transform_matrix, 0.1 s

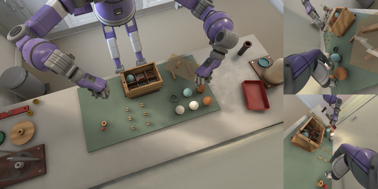R 566 -205 168, 29 -11 -95, 34 94 0, 17, tips 15 24 124, 15 69 126, 6 43 74, -10 40 66. L 624 282 89, 45 8 -89, -18 98 0, 29, tips 15 -16 124, 15 -78 125, 6 -44 74, -10 -40 66. Base. Camera 888 -88 825, -38 8 -92, 30 95 -4
right matrix: -0.893 0.341 0.295 0.566 0.325 0.940 -0.105 -0.205 -0.313 0.002 -0.950 0.168; gripper: 0.017; thumb: 0.015 0.024 0.124; index: 0.015 0.069 0.126; middle: 0.006 0.043 0.074; ring: -0.010 0.040 0.066
left matrix: -0.877 -0.176 0.448 0.624 -0.157 0.984 0.079 0.282 -0.455 -0.001 -0.890 0.089; gripper: 0.029; thumb: 0.015 -0.016 0.124; index: 0.015 -0.078 0.125; middle: 0.006 -0.044 0.074; ring: -0.010 -0.040 0.066
base: 0.000 0.000 0.000

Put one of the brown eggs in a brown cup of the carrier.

right thumb: 0.015 0.024 0.125
left matrix: -0.876 -0.178 0.449 0.624 -0.158 0.984 0.083 0.283 -0.456 0.002 -0.890 0.087; thumb: 0.016 -0.017 0.124
